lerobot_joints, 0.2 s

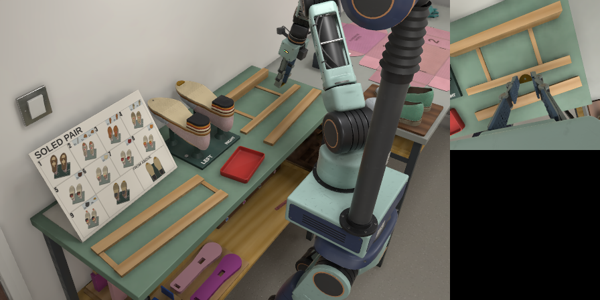R joints 37 44 -19 85 32 48 -67, 470 -433 113, 24 -2 -97, -5 -100 0, 33. Torso joints 409. Base. Camera -278 934 1006, 47 -63 -62, -80 -60 0
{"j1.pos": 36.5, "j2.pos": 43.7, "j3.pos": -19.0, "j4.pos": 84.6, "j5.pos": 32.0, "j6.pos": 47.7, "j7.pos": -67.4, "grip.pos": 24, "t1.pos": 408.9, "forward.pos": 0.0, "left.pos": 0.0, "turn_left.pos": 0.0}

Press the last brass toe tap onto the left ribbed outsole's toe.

{"j1.pos": 29.1, "j2.pos": 40.0, "j3.pos": -20.9, "j4.pos": 88.6, "j5.pos": 31.8, "j6.pos": 46.9, "j7.pos": -62.6, "grip.pos": 20, "t1.pos": 408.8, "forward.pos": 0.0, "left.pos": 0.0, "turn_left.pos": 0.0}
